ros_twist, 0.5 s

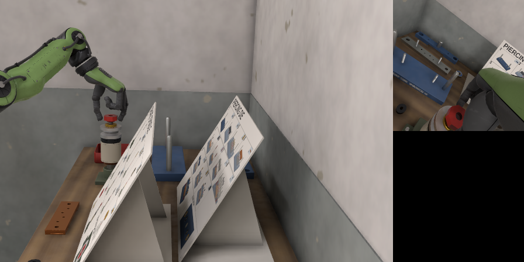R 476 -377 186, 0 0 -100, 61 -80 0, 26, tips 15 17 125, 15 73 126, 6 43 74, -10 40 66. Base. Camera -557 -1371 518, 80 55 -25, 57 -82 3

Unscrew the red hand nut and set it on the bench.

twist: {linear: {x: 0.001, y: 0.000, z: 0.001}, angular: {x: 0.00, y: 0.00, z: 0.00}}
gripper: {position: 0.004}
thumb: {thumb_x: 0.001, thumb_y: 0.016, thumb_z: -0.002}
index: {index_x: 0.003, index_y: -0.021, index_z: -0.004}
middle: {middle_x: 0.000, middle_y: -0.001, middle_z: -0.003}
ring: {ring_x: 0.000, ring_y: 0.000, ring_z: -0.003}
cmd_vel: {linear: {x: 0.000, y: 0.000}, angular: {z: 0.000}}
